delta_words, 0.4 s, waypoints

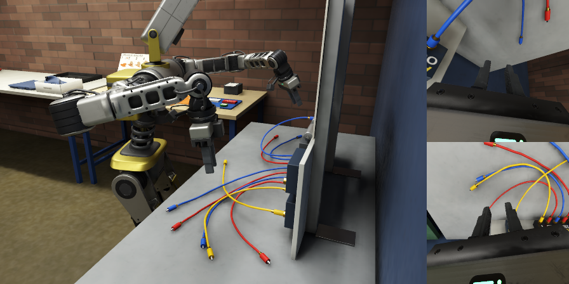R -12 362 753, 13 99 -2, 16 -1 99, 29. L 347 362 1357, 47 87 14, -28 0 96, 28. Base. Camera 569, -1 37 93, 100 1 0

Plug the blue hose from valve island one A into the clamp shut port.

R right 0 L right 36 down 96 away 85 ccw 19 B500500500
